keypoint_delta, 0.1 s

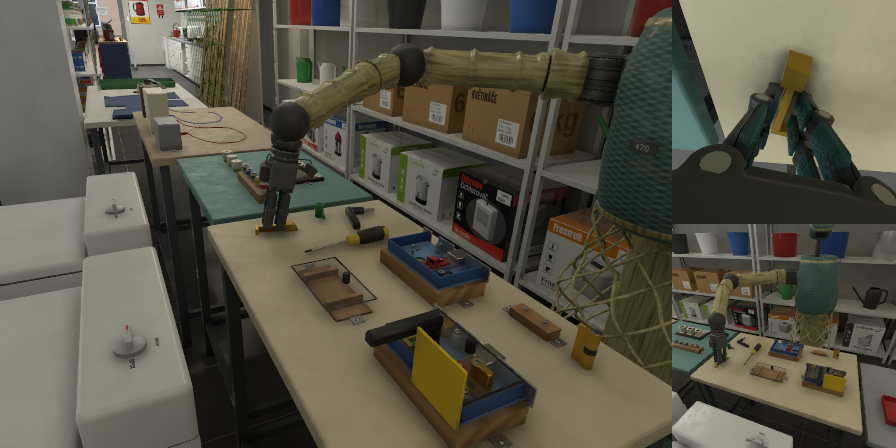R -136 425 990, -18 98 -4, 21 0 -98, 20. Camera 452, 1 40 92, 100 -2 0

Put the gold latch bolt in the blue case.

R500500501505499481496499520
